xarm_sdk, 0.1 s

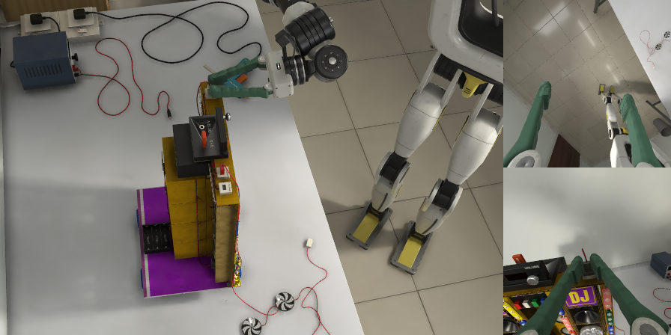R 641 -455 530, 65 -74 -15, -75 -66 -1, 12. L 567 477 788, 4 0 -100, 0 -100 0, 124. Camera 1373 29 1580, -48 -25 -84, -53 85 5
right.set_servo_cartesian([640.8, -455.4, 529.6, -177.7, -81.3, -51.1])
right.set_gripper_position(83)
left.set_servo_cartesian([567.4, 476.5, 787.9, -179.9, -2.3, 0.0])
left.set_gripper_position(850)

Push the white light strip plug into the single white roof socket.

right.set_servo_cartesian([640.6, -454.6, 531.6, -177.9, -81.3, -50.7])
right.set_gripper_position(0)
left.set_servo_cartesian([566.7, 477.1, 787.8, -180.0, -2.3, 0.1])
